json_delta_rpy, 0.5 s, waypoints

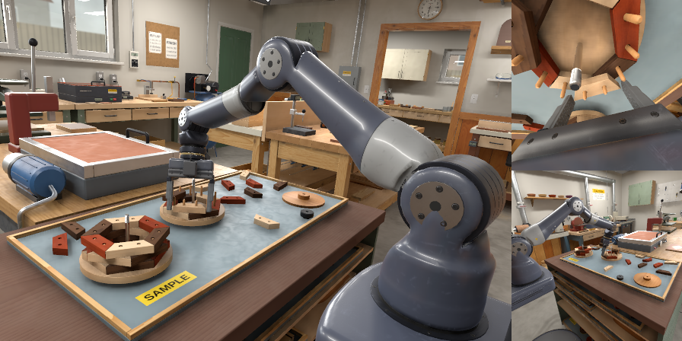R 633 -11 947, -23 25 -94, -74 -67 1, 90. Base. Camera -10 536 1286, 60 -75 -27, -77 -64 7

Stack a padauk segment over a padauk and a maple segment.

{"arm": {"position": {"x": 6.9, "y": -27.4, "z": 68.8}, "rotation": {"roll": -6.2, "pitch": 0.0, "yaw": -15.5}, "grip": 0.46}}
